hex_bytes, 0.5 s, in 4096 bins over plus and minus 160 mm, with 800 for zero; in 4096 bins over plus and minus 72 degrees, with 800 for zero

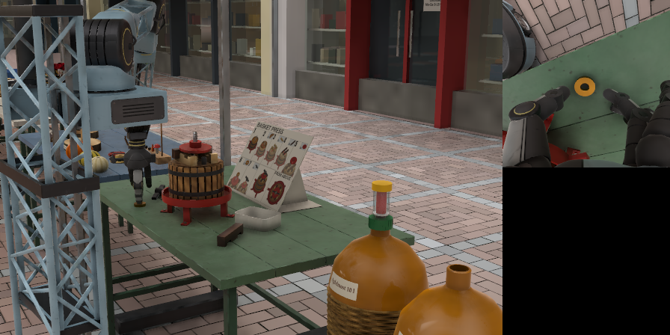R -420 663 2420, 0 100 0, -10 0 99, 60, tips 0 -42 176, 30 124 157, 0 42 178, -30 117 164. Camera 707, 0 23 97, 100 1 0

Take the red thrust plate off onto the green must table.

7D77C467F8008008009CA8008008008008008008008008008008337CE
